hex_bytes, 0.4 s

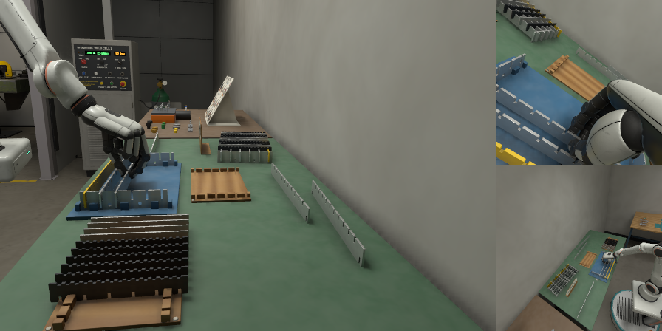R -323 293 983, 7 100 3, 99 -8 15, 0, tips 21 55 176, 34 76 178, 9 76 176, -14 61 80, -31 59 72. Base. Camera 344, 1 26 96, 100 -2 0

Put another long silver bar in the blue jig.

804803809800800800F5C7FE79581480984F80B80284F811800800800800800800800800800
